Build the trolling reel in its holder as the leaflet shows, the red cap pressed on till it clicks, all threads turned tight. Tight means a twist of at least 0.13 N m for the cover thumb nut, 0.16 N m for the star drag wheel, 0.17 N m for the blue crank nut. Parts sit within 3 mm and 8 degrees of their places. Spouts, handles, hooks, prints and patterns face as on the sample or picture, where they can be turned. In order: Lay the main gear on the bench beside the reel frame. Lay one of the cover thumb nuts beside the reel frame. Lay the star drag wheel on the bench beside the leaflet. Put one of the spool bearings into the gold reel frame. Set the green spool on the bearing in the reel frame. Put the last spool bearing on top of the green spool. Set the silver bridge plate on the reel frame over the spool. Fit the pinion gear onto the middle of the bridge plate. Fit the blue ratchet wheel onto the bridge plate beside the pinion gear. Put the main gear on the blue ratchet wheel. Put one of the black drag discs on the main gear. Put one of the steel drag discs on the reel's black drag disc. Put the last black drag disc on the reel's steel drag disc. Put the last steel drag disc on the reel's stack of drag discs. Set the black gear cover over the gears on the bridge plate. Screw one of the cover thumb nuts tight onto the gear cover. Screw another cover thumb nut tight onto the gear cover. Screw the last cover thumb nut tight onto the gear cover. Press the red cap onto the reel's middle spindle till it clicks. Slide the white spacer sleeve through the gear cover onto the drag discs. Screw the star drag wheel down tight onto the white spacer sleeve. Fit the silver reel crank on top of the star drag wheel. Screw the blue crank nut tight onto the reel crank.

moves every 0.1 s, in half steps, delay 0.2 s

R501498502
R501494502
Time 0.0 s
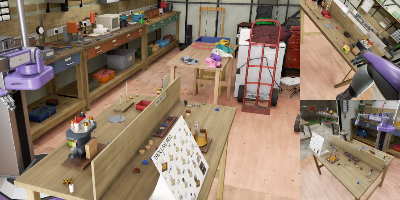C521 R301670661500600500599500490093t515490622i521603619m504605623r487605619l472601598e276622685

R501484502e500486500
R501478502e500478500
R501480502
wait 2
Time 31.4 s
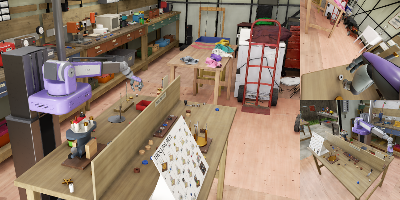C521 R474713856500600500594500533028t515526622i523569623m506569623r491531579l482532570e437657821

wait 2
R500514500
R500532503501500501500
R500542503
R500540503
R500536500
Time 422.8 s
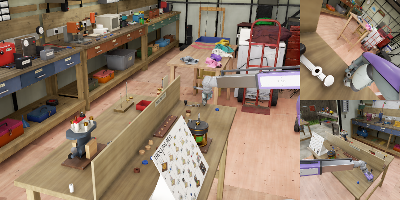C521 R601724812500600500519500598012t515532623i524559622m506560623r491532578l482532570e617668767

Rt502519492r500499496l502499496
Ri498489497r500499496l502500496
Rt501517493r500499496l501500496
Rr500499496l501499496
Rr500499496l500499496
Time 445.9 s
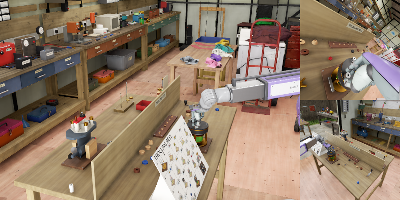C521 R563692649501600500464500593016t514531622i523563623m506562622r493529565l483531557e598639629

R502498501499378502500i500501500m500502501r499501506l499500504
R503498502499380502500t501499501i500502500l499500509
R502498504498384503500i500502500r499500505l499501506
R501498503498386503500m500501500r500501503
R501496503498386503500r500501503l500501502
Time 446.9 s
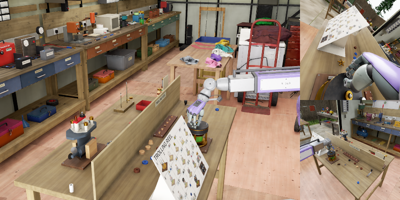C521 R563692649500600501430501428018t515531622i523564623m506564623r492531577l482532568e607639667

Rt500502499i500502500m500500499
R502496501498528499500t501507497i499498499m500498498r500499497l501499498
R503498499500582500500t501512494i499494498m500495497r500499496l502499496
R504498500500614500500t501511496
R504496500500620500500t502512495m499495498r500499496l502499496
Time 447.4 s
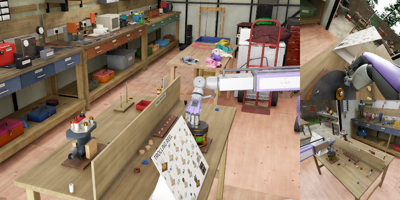C521 R563692650500600500457500410011t515535621i523562623m506560622r492531577l482532570e594639674

R503496499499618502500r500499496l502499496
R503496499501618503500t503512496i499494499r500499496
R501496498501616503500r500499496l501499496
R501496498502616501500r500499496l500499496
R500498500502618501500
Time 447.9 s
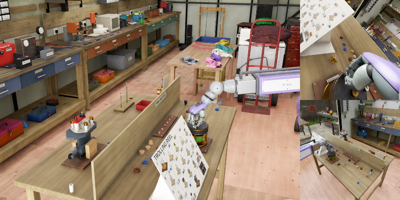C521 R563692650501600500403501477009t514536621i524562622m505559621r492530572l484530564e614639659

R498498499502620501500i499493498r500499496l500500498
R498496499503620502500i499492498m500496499r500499496
R499496502502622501500
R499498502503622499500t504513495r500500496l501501499
R498498503503622499500
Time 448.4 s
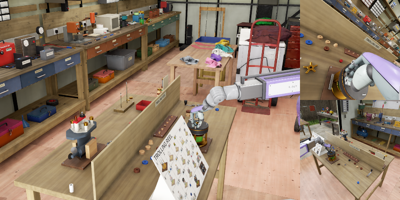C521 R563692649500600500435500576009t514536621i524561622m505558621r492528567l483530559e611639637

R498498503501622498500
R498496503501622498500r499500497l500501499
R498496503501590498500
hold
R500496504501512498500
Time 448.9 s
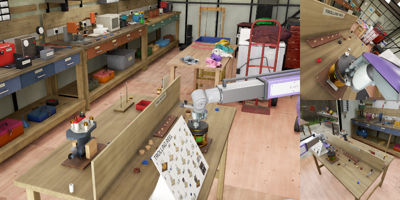C521 R563692649499600500531500595008t514535621i524560622m505557621r492529565l483531557e586639627

Rt506514495
hold
Rt504510497i499496499m500498499r500500499
R502498504500502500500t501502499i500499500m500499500r500500499
R502498504500490500500t499500500i500501500m500501500r499500500
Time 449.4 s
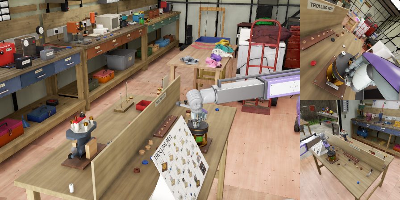C521 R563692649500600501541499591009t513535621i524560622m505558621r492529564l483531556e580640627

R501498503500450500500t500499500r499500500
R501498503500406500500i500502500m500502500r500500499
R503498502500384500500t501500499r500500499
R504498500500380500500t500499499i500502500m500502500
R504498500499378502500i500501500
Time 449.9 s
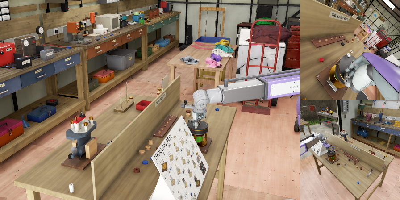C521 R563692649501600500502500600013t513532622i524561622m505559622r492529564l483531556e588640627

R504498500499378502500i500499500
R503496502499378502500t500499500i500499500m500502500r500500503l500500502
R502498501499380502500t501499501i500501501m501503501l500500508
R501498503498382503500
R501498503498384503500r500500503
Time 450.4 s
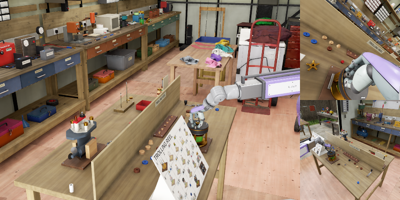C521 R563692649501600501415501553016t513531621i524562622m505562622r492529566l483531557e612639639

R502496504499386502500t501500500i500501500m500501500r500500504l500501506
R501496503497384501500m500501500r500500505l500501506
R501498503497382501500m500501500r500501503l500501506
R499498502497380501500t501502500i500497499m500499500r499503505l500501505
R499498502497378501500t500505500i500494499m500496500
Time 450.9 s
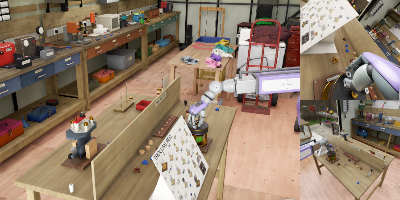C521 R563692649501600501409501459019t515530622i524564623m506564622r492529573l482531567e613639660

R499496502496386500500
R502496501496420500500t500505500i500498500m500496500r500500501
R502496501497468498500t500502499i499502500m500500499
R502498501498534499500t501508497i499498500m500498499r500499498l501500498
R502498501498586499500t501513495i498495499m500496498r500499496l502499496
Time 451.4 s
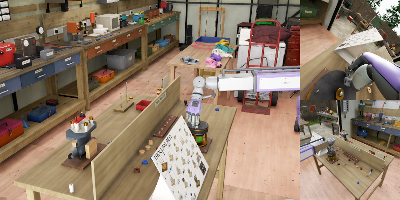C521 R563692649499600500470500405012t515534622i524560622m506561623r491531578l481532570e594639674

R504498500500614500500t501510496i499495499r500499496
R503496499500620500500t502511496m500495498r500499496l502500496
R503496499501618503500t503511496i499495499m500494498r500499496l502500496
R503496499501616503500t503512496r500499496
R502496501501616503500r500499496l501499496
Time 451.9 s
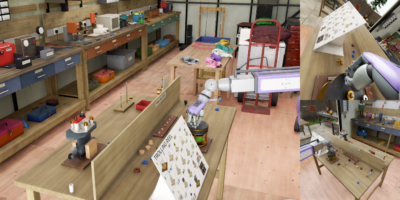C521 R563692649501600500412501452010t514536621i524560622m506561622r492530574l483531565e609639666

R500496500502616501500m499494497r500499496l500499496
R500498500502618501500r500499496
R500498500502620501500r500499496l500500497
R501496503502622501500i499494498m500495498r500500496
R501496503502622501500
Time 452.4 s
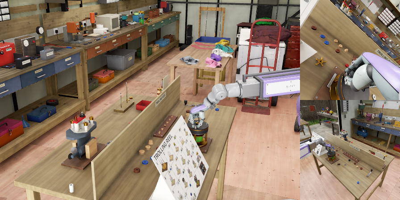C521 R563692649501600499411501546009t514536621i524560622m506559622r492529569l483530559e615639645

R501496503503622499500r500500497l501501499
R501496503503622499500
R501496503502622497500
R501496503501620498500t503513495m500497499r500501497
R501496503501586498500
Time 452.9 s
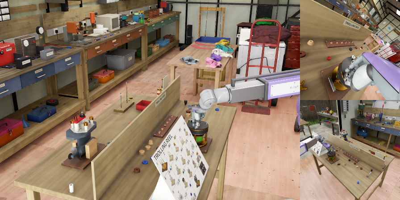C521 R563692649499600500493500600009t515535622i524560622m506558621r492528565l483531557e597639628

R502496504501542498500
hold
hold
R502496504501502498500t503511496i499496499m500498499
R502496504501496498500t501505499i499498500m500499500r500500499
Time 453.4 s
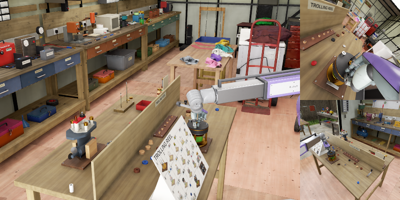C521 R563692649500600500541500591009t514535622i524559622m506559622r492529564l483531556e580640627

R502496504500458500500t500499500i500501500m500501500r500500501l500500501
R502498504498414499500i500501500r499500500l499500500
R503498502500386500500m500501500r500500499l500500499
R504498500500378500500t500501500i500502500m500501500r500500499l501500500
R504498500499378502500t500500499i500502500m500502500l501500500
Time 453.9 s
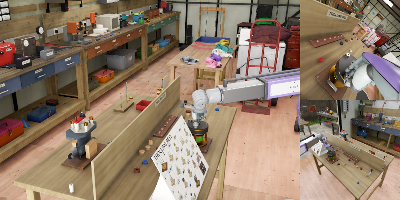C521 R563692649501600500506500600013t514532622i524560622m506560622r492529565l483531556e587640627

R503498502499378502500i500502500
R502498501499378502500i500501500
R503498502501378503500i500499500
R503496502501382503500t500499500i500499500m500501500r500500503l500499504
R503496502499384502500t500498500i500501500m500502500r499501507l499500505
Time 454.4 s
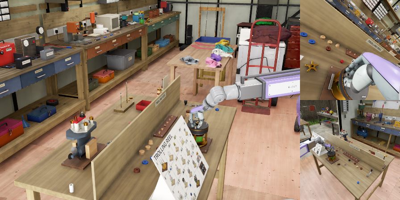C521 R563692649501600500418501557015t514532621i524563622m506562622r492529564l483531556e611639638

R501496503497384501500i500501500
R500498504496384502500r500500503l500501504
R501498503496382502500r500500502l500500504
R501498503497380501500t501501500i500502500m501502501r500502507l500501510
R499496502497378501500t501504500i500499500m501498501
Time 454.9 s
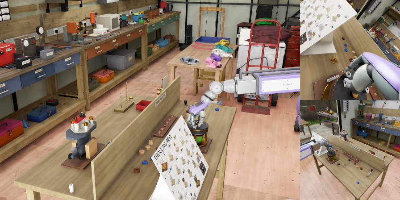C521 R563692649501600501407501463018t514530621i524563622m506564622r492529571l482531562e614639660

R499496502497380501500
R500496500497412501500t500504500m500496500
R501496503497456501500t500503500i500498500m500495500
R503498502498522499500t500499500
R502498501498576499500i500498500m500501500
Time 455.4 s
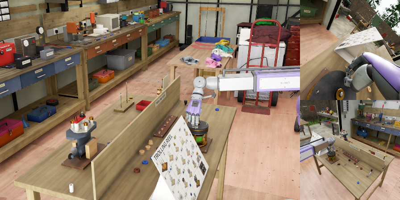C521 R563692649499600500469500405013t515533622i524562622m507561623r492532578l482532570e594639673

R504498500498610499500
R504498500500620500500i500498500
R504498500502622501500t500502500i499501500m500497499
R502496501501618503500t501508498i499498500m499494498r500499497l500500499
R502496501501616503500t501513496i499496499m499491497r500499496l501499496
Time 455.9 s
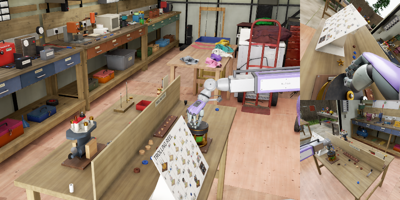C521 R563692649501600500415501448014t515532622i524561623m507563623r492532578l482532570e608639667

R502496501501616503500t501513495i499494498m499491496l502499496
R500498500502618501500t501512495i499493498m500492497r500499496l502500496
R500496500503620502500t501512496m500492497r500499496l502500496
R500496500503622502500r500499496l501499496
R499496502502622501500r500499496l501499496
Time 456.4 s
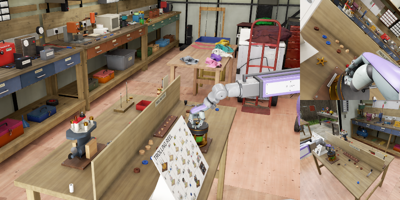C521 R563692649501600499410501543009t516536621i524561622m506559622r492531574l483531565e615639647

R499496502503622499500r500499496l500499496
R501496503501622498500
R501496503501622498500t501514495m500494498r500499496l500500498
R501496503501620498500
R501496503502592497500r500499496l500501498
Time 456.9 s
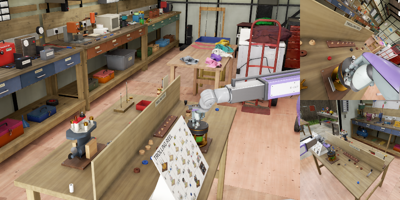C521 R563692649499600499490501599009t516535622i524560622m506558622r492529569l483530559e597640628

R501496503502548497500
hold
Rr500500497
hold
Rt501510496i499497499m500496498r500500499
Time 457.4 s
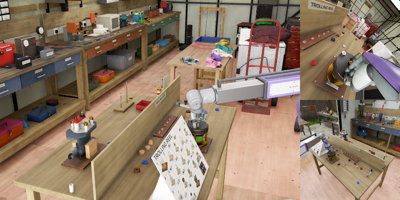C521 R563692649501600500540499591009t515535622i524560622m507558623r492528565l483531557e580640627

R503496502500502500500t500503499i500499500m500499500r500500501
R503496502500494500500t500499500i500501500m500501500
R502498504499454502500
R503498502499410502500i500501500m500501500
R504498500500386500500t500500499i500502500m500501500
R503498499500380500500t499499500i500503500m500503500
R502498501499378502500i500501500
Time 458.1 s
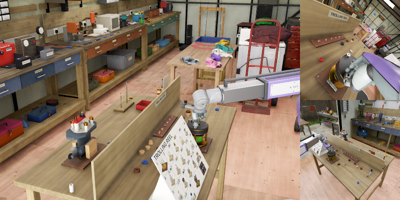C521 R563692649500600500504500600013t516532622i524561622m507560623r492528566l483531557e587640627

R503498502499378502500
R504498500501380503500t500499500m500503500r500500503l500500504
R503498502499378502500i500501501l499500505
R503496502498380503500t500499500r499502507l499501509
R501496503498384503500i500501500l500501508
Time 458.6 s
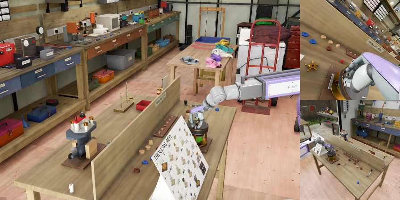C521 R563692649501600501417501555017t515531622i524562622m507564623r492528567l483531559e611639638

R501498503498386503500i500501500r499502505
R501498503497386501500r500501503
R501498503497382501500r500501503l500501502
R499496502497380501500t500502500i500497500m500498500r500501503l500501504
R499496502497378501500t500505500i500494499m500494500
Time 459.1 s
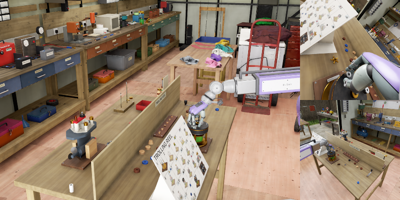C521 R563692649501600501408501462019t515530622i524564623m507565623r492530575l482532567e614639660

R499496502496382500500t500505500
R501496503496416500500t500505500m500495500
Rt501506497i499497499m500497498r500500499l501500500
R503498502498528499500t501515494i498493498m499494496r500499496l501499497
R503498499498582499500t502517492i498491497m499491495l501499496
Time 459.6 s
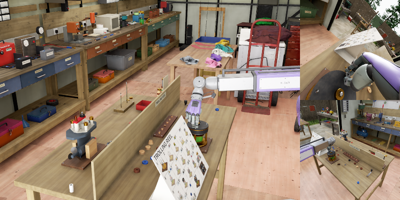C521 R563692649499600500470500405011t515534622i524560622m507560624r491531579l482532570e594640674

R504496500500612500500m499492496r500499496l501499496
R503496499500620500500t503519492i498489497m500491496r500499496l502499496
R502496501502620501500t503520492m500490496r500499496l502500496
R502496501501618503500t503519491r500499496l501500496
R502496501501614503500t502518492m499491496r500499496l501499496
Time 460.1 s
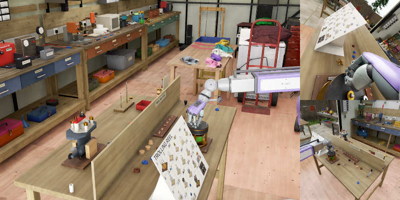C521 R563692649501600500413501450008t515536621i524559622m506559622r492530574l483531565e608639667

R502498501501614503500t502515494i498492498m499492497r500499496l500499496
R500498500502616501500t502512495i498493498m500494497r500499496l500500497
R502496501503620499500t501511496r500499496
R501496503502622501500t501510496i498494498m500495498r500500496l500501499
R501498503502622501500m500495498r500500496l500501499
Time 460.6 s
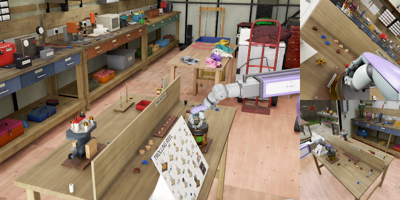C521 R563692649500600499406500535008t515536621i524559622m506559622r492529569l484530559e615639646

R501498503502622501500
R501496503501620498500t501512495m500496498r500500497
R502496501501620498500t501514495
R502498501499620497500
R503496502499588497500
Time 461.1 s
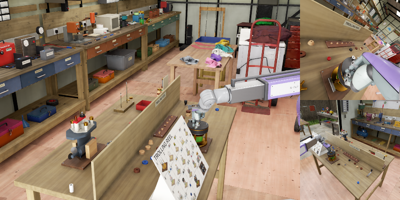C521 R563692649499600500492500600009t515534621i524558622m506559622r492528565l483531557e597640628

R503496502499544497500
hold
hold
R503496502500500500500
R503496502499496502500t501506498i500497499m500498499r500500499
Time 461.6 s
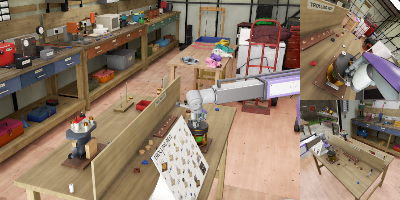C521 R563692649500600501541499591009t514535621i523558622m506559622r492528565l483531557e580640627

R503498502497458501500t500499500i500501500m500501500r500500501l500500501
R503498502497412501500r499500500l500500499
R504498500498384499500m500501500r500500499l500500499
R504498500500378500500t499500500i500501500m500501500r500500499l501500500
R504498500499376502500t499499499i500502500m500502500l500500501
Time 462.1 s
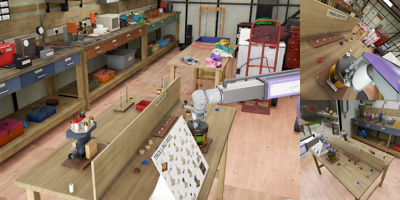C521 R563692649500600500507500600012t515532622i524559622m506560622r492528565l483531556e586640627

R503498502499376502500t499497499i500503500m500503500l500500501
R503498499499376502500m500502500
R502498501499378502500t500499500
R502496501498380503500i500502500m500501500r500501504l500499505
R502496504498384503500t501501501r500501506l500499506
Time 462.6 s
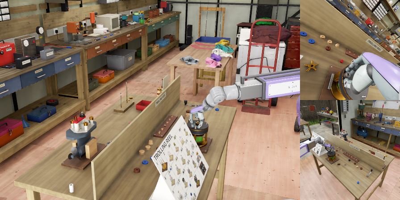C521 R563692649502600501418501557018t514530621i524563622m506563622r492528565l483531556e611639638

R502496504498384503500m500502501l500500506
R501496503496384502500l500501508
R499496502496382502500r499501503
R498494503496380502500t500501500i500502500m500499500r499502507l500502508
R498494503496378502500t500505500i500499501m500495500
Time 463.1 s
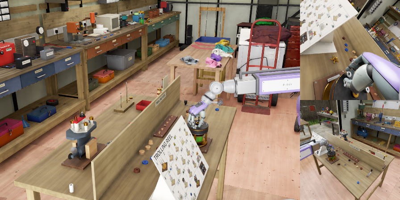C521 R564693649501600501407502463019t515530622i524565622m506565623r492529571l482531565e614639659

R499496502495380501500i500497500m500495500
R499496502496412500500t500505500i500497500m500495500
R501496503497458501500t500499500i500495499m500500499
R502496501499522502500m500501500
R502498501500578500500
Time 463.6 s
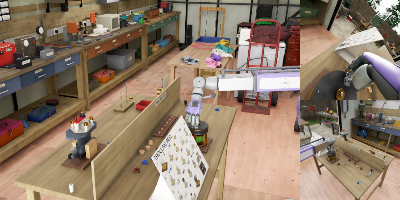C521 R563692649500600500470500405013t515534622i524563623m506561623r491532578l482532571e594640673

R503498502500612500500t500501500i500502501
R503496502499620502500t501509497i499500500m500496498r500499498l501500499
R502496501501620503500t502518493i498495498m499491496r500499496l501499496
R502496501501616503500t503524489i498490497m499487494l502499496
R501496498501616503500t503521491i498490497r500499496l502499496
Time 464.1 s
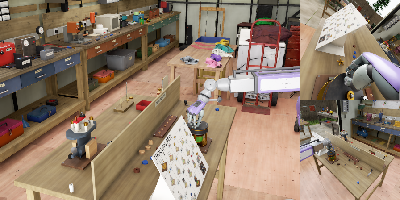C521 R563692649501600500414501448011t515535621i524562623m506562623r491531578l482532570e608639667

R500496500501616503500r500499496l502500496
R500496500502616504500t502519491i498490497r500499496l501499496
R499496502503620502500r500499496l501499496
R499496502503620502500m500490496r500499496l501499496
R498496503502622501500
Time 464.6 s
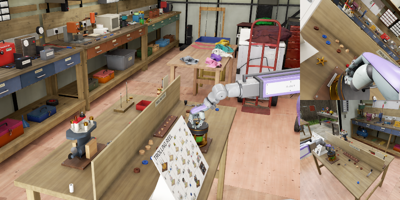C521 R563693649501600499409501542008t515537621i523561622m506560622r492530572l483531563e615639646

R500496504502620501500t502520491i499490497m500491496r500499496l500500498
R501496503501622498500
R501496503501622498500r500499496l500501498
R501496503501622498500
R502494504501592498500
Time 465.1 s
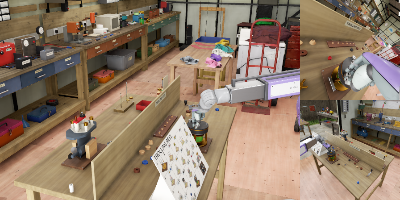C521 R563693649500600500490500599008t515536621i524560622m506559622r492528568l483530559e597640628

R502494504501548498500i498492498r500500497
R504494505499514497500
hold
hold
R505496503500502500500t503515494i499495498m499494497
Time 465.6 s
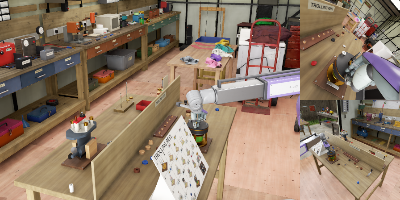C521 R563692649500600501541499591008t513536621i524559622m507559622r492528565l483531557e580640627

R505496503500496500500t501504499i500499500m500498500r500500499
R505496503498458499500t500499500i500501500m500501500r500500501
R505496503498412499500r500500501
R503498502497384501500i500501500m500502500r500500499
R503498502499378502500t499501499i500502500r500500499
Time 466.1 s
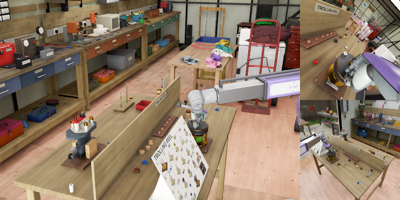C521 R563692649501600500525499597012t514533622i524560622m506560622r492528566l483531557e582640627

R503498502499376502500t499500499i500503500m500503500
R504498500499378502500
R503498499499378502500i500501500
R502498501499378502500i500499500
R501496503499380502500t500498500i500499500m500501500r500500503l500499504
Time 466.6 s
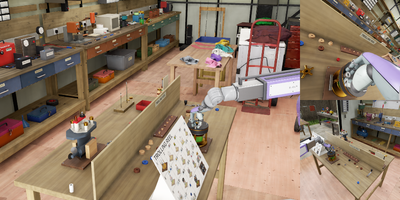C521 R563692649501600500432501573016t514532621i524563622m506563622r492528566l483531557e607639634

R502496504498380503500t501498500i500500501l500499505
R501496503498382503500r500500503
R501496503498384503500r500501503
R499496502498382503500l500501502
R501496503496380502500t501500501i500498500r499503508l499503509
